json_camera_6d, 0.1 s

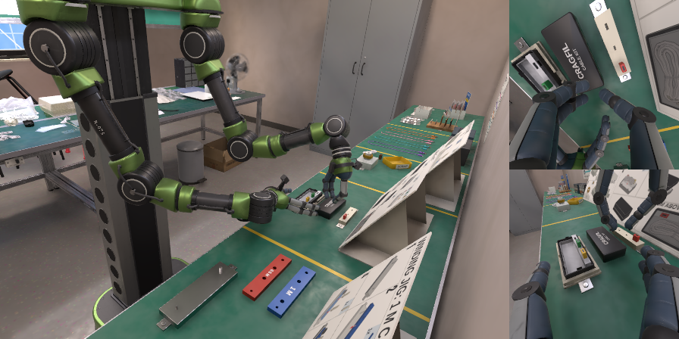R 161 106 1048, 80 11 58, 51 39 -77, 126, tips 0 -75 146, 12 74 147, -12 74 147. L 268 94 1036, -12 88 46, 34 47 -81, 14, tips 0 16 145, 12 -15 146, -12 -15 147. Base. Camera 596, 5 -90 -43
{"right": {"position": [0.161, 0.106, 1.048], "rotation": [0.313, -0.914, -0.258, 0.506, 0.391, -0.769], "gripper": 0.126, "thumb": [0.000, -0.075, 0.146], "index": [0.012, 0.074, 0.147], "middle": [-0.012, 0.074, 0.147]}, "left": {"position": [0.268, 0.094, 1.036], "rotation": [0.934, -0.062, 0.352, 0.338, 0.475, -0.813], "gripper": 0.014, "thumb": [0.000, 0.016, 0.145], "index": [0.012, -0.015, 0.146], "middle": [-0.012, -0.015, 0.147]}, "base": [0.000, 0.000, 0.000]}

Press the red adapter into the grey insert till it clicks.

{"right": {"position": [0.160, 0.106, 1.048], "rotation": [0.313, -0.914, -0.258, 0.507, 0.390, -0.769], "gripper": 0.126, "thumb": [0.000, -0.075, 0.146], "index": [0.012, 0.074, 0.147], "middle": [-0.012, 0.074, 0.147]}, "left": {"position": [0.310, 0.115, 1.012], "rotation": [0.916, -0.102, 0.387, 0.388, 0.460, -0.798], "gripper": 0.014, "thumb": [0.000, 0.016, 0.145], "index": [0.012, -0.015, 0.146], "middle": [-0.012, -0.016, 0.146]}, "base": [0.000, 0.000, 0.000]}
